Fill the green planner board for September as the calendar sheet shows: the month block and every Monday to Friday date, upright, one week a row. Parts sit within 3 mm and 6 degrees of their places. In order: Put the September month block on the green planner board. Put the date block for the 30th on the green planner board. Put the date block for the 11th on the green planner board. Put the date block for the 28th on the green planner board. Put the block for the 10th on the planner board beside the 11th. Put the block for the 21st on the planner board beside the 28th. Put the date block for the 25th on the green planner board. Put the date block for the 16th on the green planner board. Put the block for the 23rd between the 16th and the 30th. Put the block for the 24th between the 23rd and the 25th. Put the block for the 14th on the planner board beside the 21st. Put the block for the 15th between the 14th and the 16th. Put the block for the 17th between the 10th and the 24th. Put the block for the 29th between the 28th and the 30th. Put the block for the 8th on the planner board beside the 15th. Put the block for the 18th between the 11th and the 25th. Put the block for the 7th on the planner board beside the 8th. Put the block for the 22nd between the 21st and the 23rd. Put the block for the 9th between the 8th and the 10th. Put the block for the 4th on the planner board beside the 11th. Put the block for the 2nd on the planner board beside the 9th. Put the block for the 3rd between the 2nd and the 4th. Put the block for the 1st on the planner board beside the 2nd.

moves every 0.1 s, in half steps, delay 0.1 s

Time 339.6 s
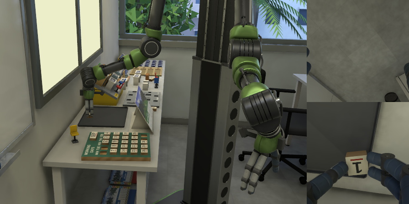C519 R416661657500600500522500402025t500478645i512520647m488521646e497569653 L578622443500600500574500567126t500575645i512426647m488426647e576549516

R550494377499508498500
R556498364497510499500
R558498360497510499500
R560498358497510499500
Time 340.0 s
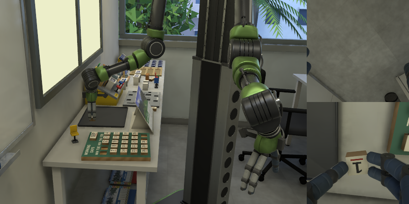C519 R424659637500600501517501401025t500478645i512520647m488521646e500569651 L578622443500600500574500567126t500575645i512426647m488426647e576549515

R560498358499510498500
R560498358499510498500
R560498358499510498500
R558498359497510499500
